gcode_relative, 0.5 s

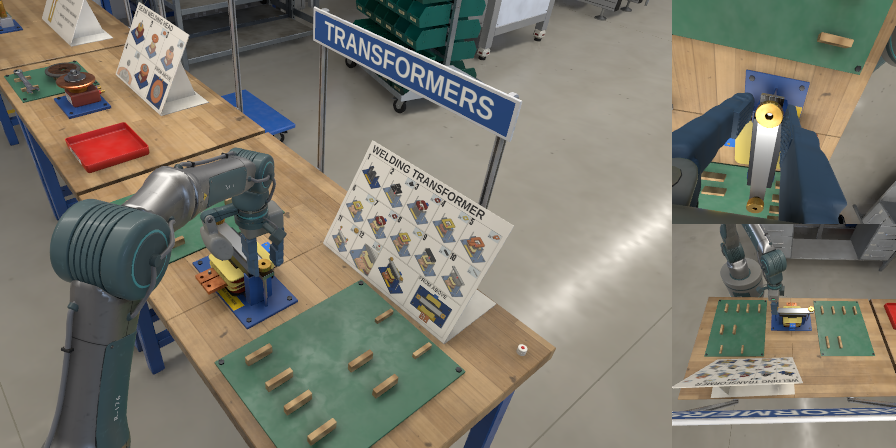R 484 328 133, 0 0 -100, -100 5 0, 38. Base. Camera 114 -413 929, 48 61 -63, 81 -59 4

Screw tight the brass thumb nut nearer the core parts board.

G91 G1 X10.3 Y-15.9 Z0.0 A0.2 B0.3 C63.4 S38.0
